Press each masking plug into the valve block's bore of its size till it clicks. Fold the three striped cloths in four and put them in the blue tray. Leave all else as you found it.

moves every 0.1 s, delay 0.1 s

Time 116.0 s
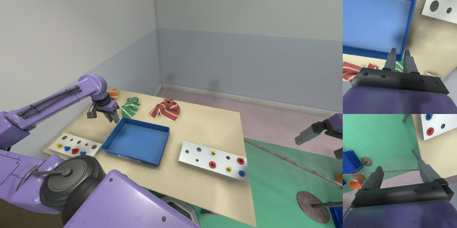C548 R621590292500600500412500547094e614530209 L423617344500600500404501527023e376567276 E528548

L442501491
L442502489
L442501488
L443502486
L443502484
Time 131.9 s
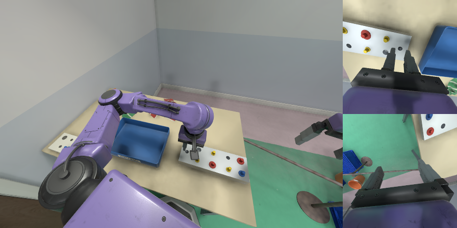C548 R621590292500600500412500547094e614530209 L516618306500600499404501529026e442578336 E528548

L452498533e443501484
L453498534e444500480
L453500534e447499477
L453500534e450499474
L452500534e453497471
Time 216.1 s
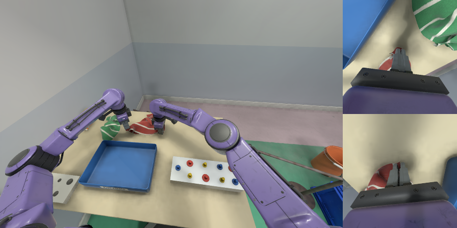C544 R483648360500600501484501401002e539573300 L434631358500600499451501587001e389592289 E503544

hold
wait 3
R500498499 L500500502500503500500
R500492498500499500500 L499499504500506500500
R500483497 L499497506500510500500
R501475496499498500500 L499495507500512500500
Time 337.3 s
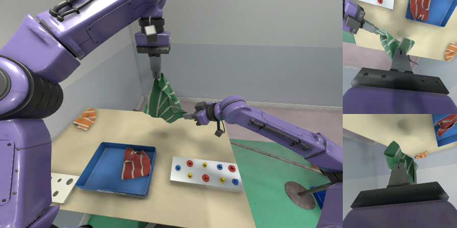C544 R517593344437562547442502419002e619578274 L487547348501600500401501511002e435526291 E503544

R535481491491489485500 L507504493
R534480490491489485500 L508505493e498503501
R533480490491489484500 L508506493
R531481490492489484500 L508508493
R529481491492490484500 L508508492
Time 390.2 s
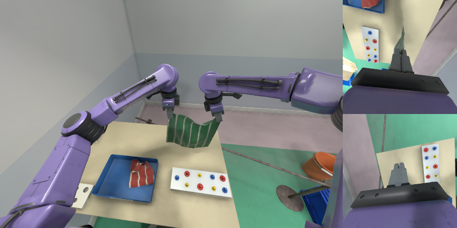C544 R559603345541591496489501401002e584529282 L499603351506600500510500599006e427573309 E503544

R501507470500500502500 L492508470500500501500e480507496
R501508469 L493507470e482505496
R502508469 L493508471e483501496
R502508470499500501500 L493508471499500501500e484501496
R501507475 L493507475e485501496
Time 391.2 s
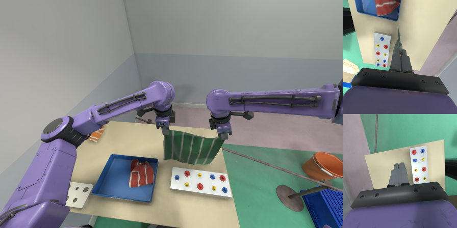C544 R560609324538593496489501401002e595526272 L493609331504600500510500599006e414576306 E503544

hold
hold
L500500499
hold
hold
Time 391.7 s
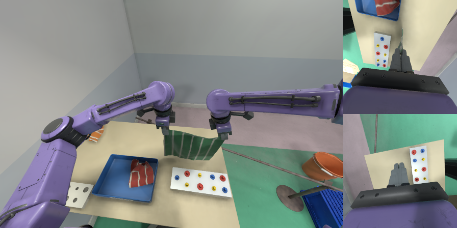C544 R560609324538593496489500401002e595526272 L493609331504600500510500599006e414576306 E503544

hold
hold
hold
hold
hold
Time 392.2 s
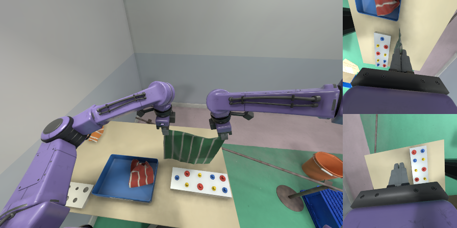C544 R560609324538593496489500401002e595526272 L493609331504600500510500599005e414576306 E503544

hold
hold
hold
hold
hold
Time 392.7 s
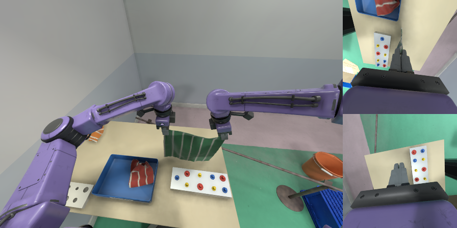C544 R560609324538593496489500401002e595526272 L493609331504600500510500599005e414576306 E503544

hold
hold
hold
hold
hold
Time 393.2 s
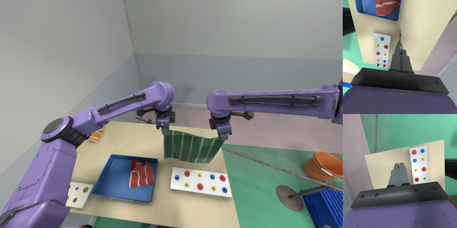C544 R560609324538593496489500401002e595526272 L493609331504600500510500599005e414576306 E503544

hold
hold
hold
hold
hold
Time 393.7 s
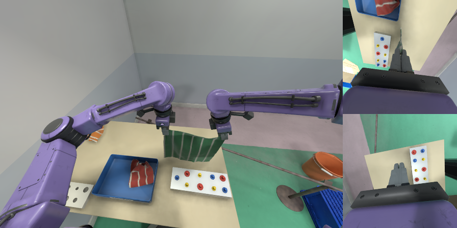C544 R560609324538593496489500401002e595526272 L493609331504600500510500599005e414576306 E503544

hold
hold
hold
R501502503 L500502504
R502505507501500500500 L500505507501500500500
R502510513502500500500 L501509512502500500500
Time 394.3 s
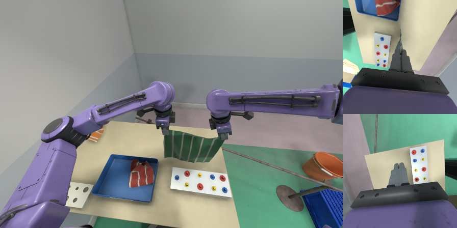C544 R560609324538593496489500401002e595526272 L493609332504600500510500599005e414576306 E503544

R502513517503500500500 L501513517503500500500
R502516521504499499500 L502517521504500500500e506517501
R503518523505499499500e498513515 L502519524505500499500e507521501
R503520525505500500500 L503520525505501499500e507522500
R503521525505500500500 L502521526505500499500e508520500
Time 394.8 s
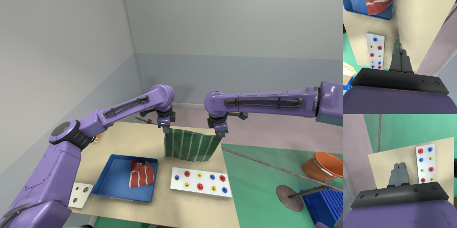C544 R561615332539592500490505401002e593529277 L494615339504600504511495599006e416581307 E503544

R503521526505500500500 L503521525505500500500
R503522526505499499500 L503521525505500500500
R503522525505499499500 L503521525506500499500
R503521525506499500500 L502522525506500499500e507518498
R502521525506500500500 L502521525506500499500e509518498
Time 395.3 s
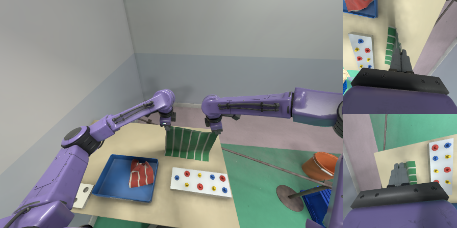C544 R562625344539592507489512401002e591536285 L495625351505599511511488599006e420589307 E503544

R502521526506500500500 L503521525505500499500e510517498
R503521526506500499500 L504521526506500499500
R503521526506499499500 L503522526506500499500
R503521525506499499500 L503520526506500500500
R502521525506500500500e494520512 L502520525505500500500e511510499
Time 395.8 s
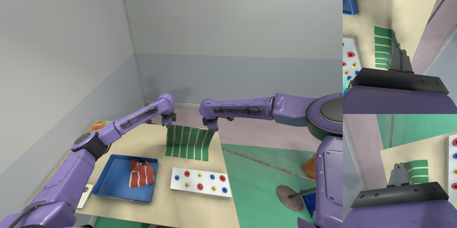C544 R563635355540591514489520403002e587543291 L496635363506598519510480597005e424596306 E503544

R502520525505500500500 L503520525505500499500e512510499
R503520526504500500500 L503521525505500499500e513509499
R503520526504499500500 L503520526505500499500e514505500
R502520525504499500500 L503519525e516504500
R502518523504500499500 L503517523504500499500
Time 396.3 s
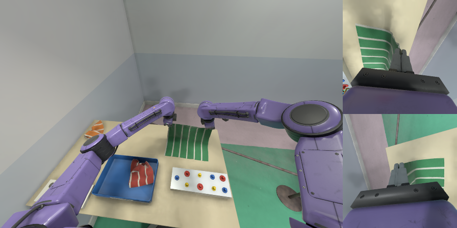C544 R565644367540589520490526404002e584553296 L497645374506596526510474596005e430600306 E503544

R502515520504500499500 L502515520
R502512515 L502511516503500500500
R501508511 L501508512
R501504506 L501504506502500500500
R500501503501500500500
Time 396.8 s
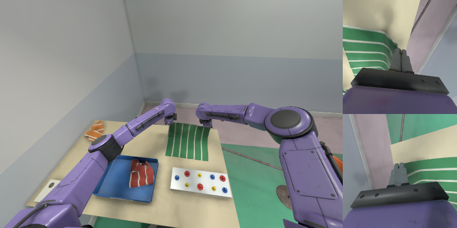C544 R566651376541588524490530405002e579560299 L499651383507595530510470595005e437600306 E503544

hold
hold
hold
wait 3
R500500499
R499500496501500501500 L500500496
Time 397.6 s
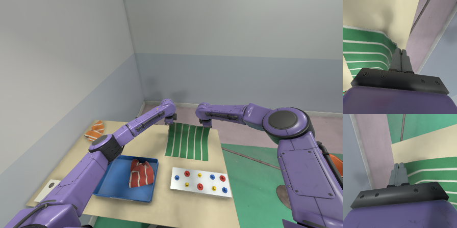C544 R566651376541588525490531405002e579561300 L498652384507595531510469594005e436600306 E503544

R499501492 L499501492
R498502486501500502500 L498502486
R497503481501499502500 L497503482e484509495
R495505476501499502500 L496505478501500500500e480512493
R496507473501499502500 L495507475e478512492
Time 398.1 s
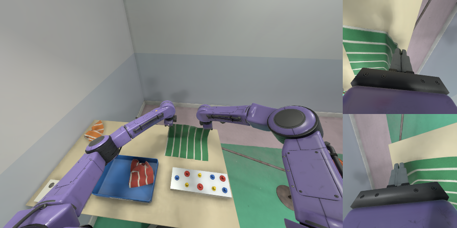C544 R565652372539588526490532406002e581558298 L498652379507595531510468594005e432602305 E503544

R495509471501499503500e514492493 L495509473501500500500e478511492
R496511472501499503500e514494493 L495512473e480510491
R496514473501499503500e511497495 L496515474e483511490
R496516474501499503500e508497496 L496516475501501500500
R496518475501499503500e507500497 L496518476
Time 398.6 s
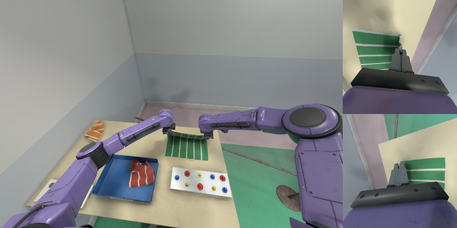C544 R563657360535589528490533406002e587554296 L496657368507594533510467594005e423607302 E503544

R496518475501499503500e506502498 L496518477501500500500
R496519475501499503500e505504499 L496519477
R496519476501499503500e505504499 L496520477
R496520477502499503500e504506500 L496520478501500500500
R496520477502499503500e503508501 L496521479
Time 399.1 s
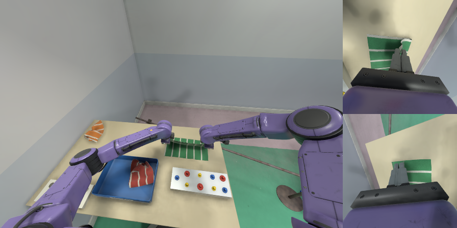C544 R561665348530590530490535407002e590555295 L494665357507594534510466593005e417612297 E503544

R496521477502499503500e503509501 L496520479501500500500
R496521477e504509501 L496520479501500499500
R496519480501499502500 L497518481502500499500
R497516483501499501500 L497516483
R498512487502499501500 L498512486
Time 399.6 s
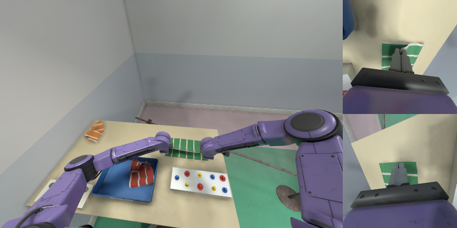C544 R559674338526591533490536407002e591559295 L492674348508593536510464593005e412616292 E503544

R499509490 L499509490
R499505494 L499505495
hold
hold
hold
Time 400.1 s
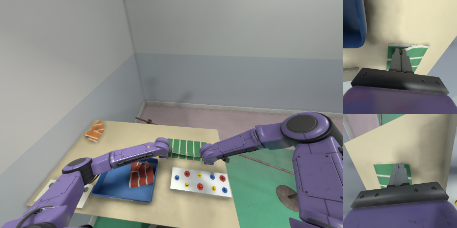C544 R558678334525590534490538408002e591561296 L492678344508593536510463592005e410617290 E503544

R500500500500500500510 L500500500501500500510
R500500500500500500508 L500500500501500500504
hold
hold
R500499500500500500510 L500500500500500500511
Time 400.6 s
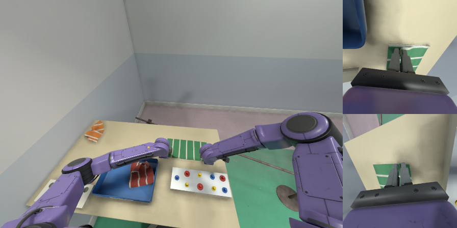C544 R558678334525591534490538408010e591561296 L492678344508593537510462592009e410617290 E503544

hold
R500498499500500500506 L500499499500500500508
R499497495 L500496495
R497493491500500500504 L499492490500500500504
R495487485 L498486484
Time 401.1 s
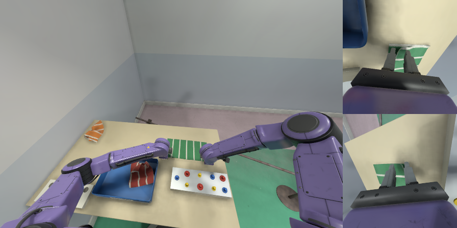C544 R558677333525591534490538408030e591561295 L491677343508593537510462592030e410617290 E503544

R493481480500500500504 L497481480500500500504e490498496
R491475477 L496474477e489496496
R489471478 L496470477e489494498
R490470483 L496469481e491491501
R492474487 L497474487e494493502
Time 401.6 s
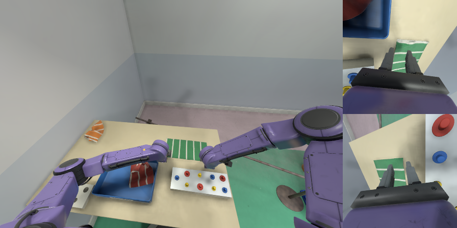C544 R554667324525591535490538408034e592553293 L490667334508592537510462592033e405615289 E503544

R496484493 L498483494
R499493497500500500503 L500493498499500501503
R500499500
L500500500
hold
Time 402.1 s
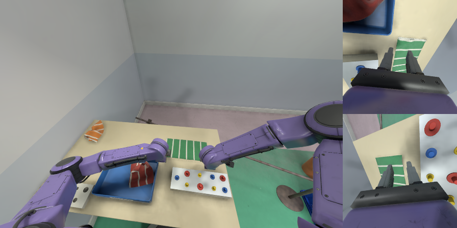C544 R553661322525590535490538408037e592548290 L489661331508593537510463592036e404613290 E503544

hold
hold
hold
L496496497499500500503
L490491494498500500509
L482485490497500501500
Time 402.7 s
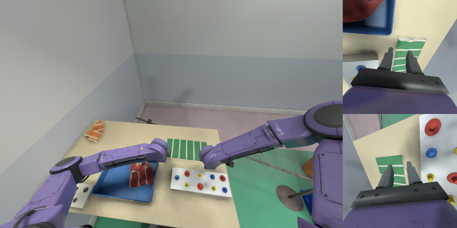C544 R553662322525590535490538408037e592548290 L489661331508593536510463592039e403613290 E503544

L475481486495500502511e480488493
L466479481493499503500
L460479478492499503509
L454483476491499503500e464477479
L451487476491500502508e462477472
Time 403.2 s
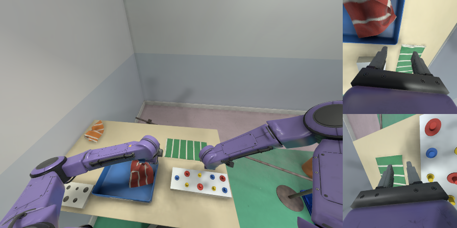C544 R553662322525590535490538408037e592548291 L477653324505596529510471595065e393606286 E503544

L449492475491500502500e461476466
L449495476492500502508e462473462
L449496476493500502500e465470458
L450497477493500501506e469468455
L454498480494500501500
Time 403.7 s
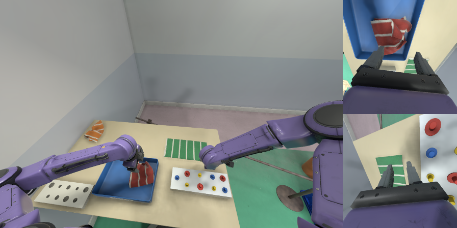C544 R553662322525590535491538408037e592548290 L455649313502598517511483598081e376595271 E503544

L460499483494500501500
L469500487
L477500491497500500500
L487500495498500500500
L494500498499500500503
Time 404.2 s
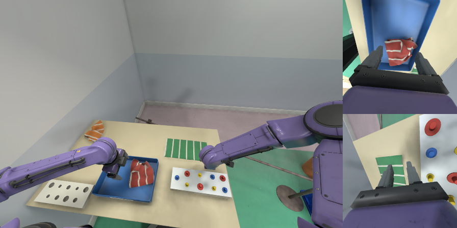C544 R553662322525590535490538408037e592548291 L438648306502599510511490599087e368582254 E503544

hold
hold
hold
hold
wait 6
R500499503499498500540 L504500501499498500489
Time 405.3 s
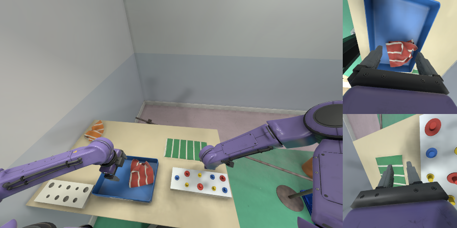C544 R553662322525590535491538408037e592548291 L436648306502600509511491599090e367581253 E503544

R500498506498495500540 L508500503499495500500
R500496511497492500525 L515500506499492500500
R500495514495489500500 L520500508499490499500
R500495518494486501500e511501494 L526501509499488499500
R499495520493483501500e512503494 L529502511498486499500
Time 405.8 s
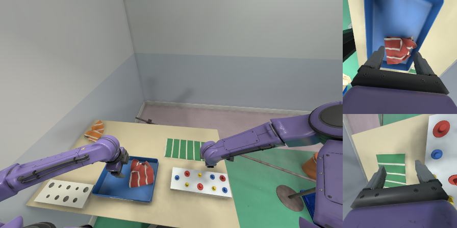C544 R553660326521592533501534406080e594547289 L442648308501600508501492600079e369585259 E503544

R498495521493482501500 L532503512498485499500
R497496521493482501500 L533503512498485499500e522524533
R497496520493482501500 L533503512499484499500
R497497519493481500500 L533504511498484498500
R496497519494481500500 L534504512498484498500
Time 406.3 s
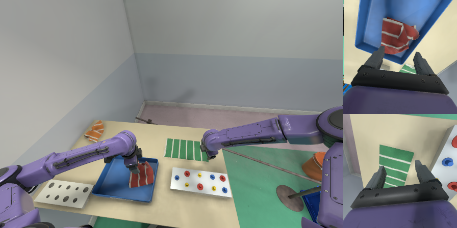C544 R552658335511596527527523406080e598549288 L456649313501600505477495597079e378595273 E503544

R496499518493481501500 L534505512498485498500
R495499518493482501500 L534505512499484499500e528513526
R495499517493482501500 L534505512499484499500e529512524
R494500516493481500500 L534505511499484499500e529511522
R494500516494481500500 L535505511499484498500e530508521
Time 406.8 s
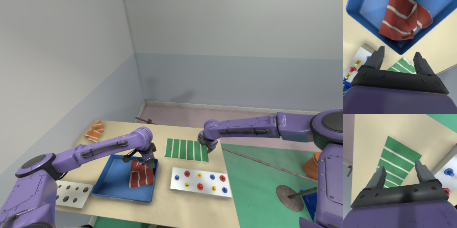C544 R550658344504598518553513416080e598553289 L472652318502600503453499588079e390601286 E503544

R492500516495481500500 L536506512499483499500e532507521
R489501517496482500500 L538506513500482499500e535506521
R486502517497482499500 L542506514500481500500e539505521
R482503518497483499500 L544506515501480500500e542504520
R479504519497483499500 L546507515501480500500e544503518
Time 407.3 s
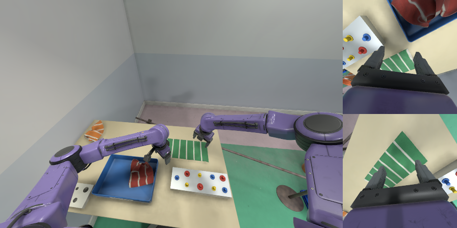C544 R545658351501599511575507434080e595559293 L489655324502600502430500571079e406604296 E503544

R477505519497482499500 L546508515501481499500e545503515
R476506518497482499500 L546509515500481499500e546503512
R476507517498482499500 L545510514500481499500e546503508
R476509515498483500500 L542511513500480499500e544503505
R478510514497483500500 L538512512501480499500e540503502
